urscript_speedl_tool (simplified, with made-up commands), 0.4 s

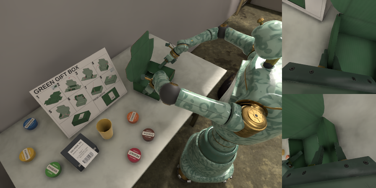R 140 860 937, -62 78 -6, 45 42 79, 35. L 16 899 729, -43 87 25, 50 0 87, 10. Base. Camera 1835, -1 79 62, 100 1 0

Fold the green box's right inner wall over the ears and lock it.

right: speedl(in_tool([-0.005, 0.009, 0.024, -0.36, 0.09, -0.23]), a=5)
right: rq_move(190)
left: speedl(in_tool([0.000, 0.000, 0.000, 0.00, 0.00, 0.00]), a=5)
left: rq_move(255)
set_base([0.000, 0.000, 0.000])
